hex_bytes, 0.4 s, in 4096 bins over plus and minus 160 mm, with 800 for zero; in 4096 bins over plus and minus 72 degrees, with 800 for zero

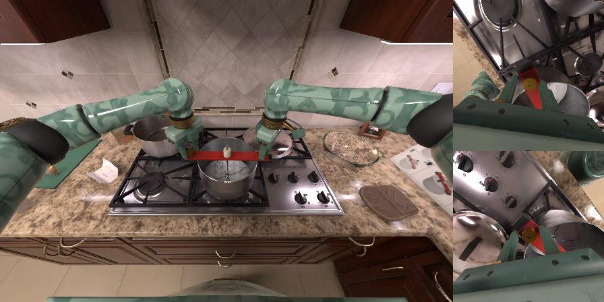R 139 388 383, -1 100 0, -57 0 -82, 44. L -130 387 384, 0 100 0, 62 0 78, 44. Base. Head 0 45. Camera 594, 0 71 71, 100 0 0

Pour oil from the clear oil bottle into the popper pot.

A108946558027FB68C9A58365AD6557FC8016699AA800800800800800
